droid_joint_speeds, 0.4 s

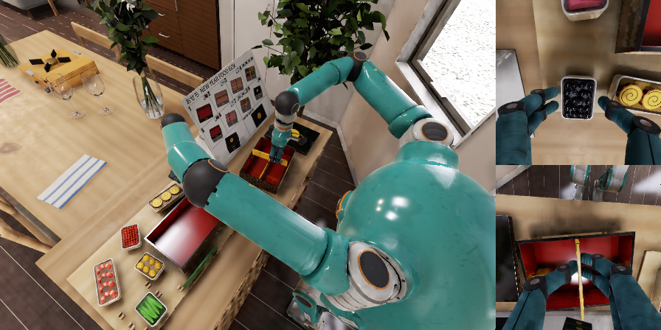R joints 119 56 -80 111 102 -83 -23, 441 -68 80, -7 4 -100, -23 97 5, 0, tips 0 -7 145, 12 9 146, -12 9 146. L joints 132 45 -123 59 -50 68 121, 657 184 46, 0 -2 -100, -6 100 -2, 58, tips 0 38 145, 12 -37 146, -12 -37 147. Torso joints 366. Base. Camera 184 463 777, 36 -49 -79, -77 -64 4

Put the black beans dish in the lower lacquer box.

[-0.04, -0.02, -0.02, -0.03, -0.04, 0.02, -0.02, 1.00, 0.000, 0.000, 0.000, 0.000, 0.000, 0.000, 0.000, 0.000, 0.000, -0.01, 0.00, 0.00, 0.01, 0.00, -0.01, 0.00, 0.62, 0.000, -0.003, 0.000, 0.000, 0.005, 0.000, 0.000, 0.005, 0.000, 0.000, 0.000, 0.000, 0.000]
